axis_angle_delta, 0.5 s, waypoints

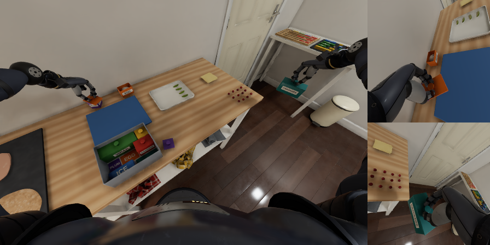R 623 -604 182, -1 0 -100, 100 -2 -1, 14, tips 15 33 124, 23 61 125, 7 63 125, -10 43 56, -22 42 51. L 607 450 135, 0 0 -100, -93 36 0, 13, tips 15 -32 124, 24 -61 125, 6 -59 125, -10 -42 56, -22 -42 51. Base. Camera 123 -4 573, 57 -3 -82, -5 -100 0

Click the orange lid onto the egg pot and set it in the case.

right position: 0.0 0.1 0.1; rotation: -0.93 -0.32 0.17 0.3; gripper: 0.0; thumb: 0.1 0.9 -0.3; index: -0.1 -0.5 -0.2; middle: 0.0 -0.4 -0.1; ring: 0.0 -0.1 0.0; little: 0.0 0.0 0.0
left position: -0.1 0.1 0.0; rotation: -0.07 0.25 0.97 0.4; gripper: 0.0; thumb: 0.1 -0.9 -0.3; index: -0.1 0.4 -0.2; middle: 0.0 0.5 -0.2; ring: 0.0 0.1 0.1; little: 0.0 0.0 0.0
base: 0.1 0.0 -9.4
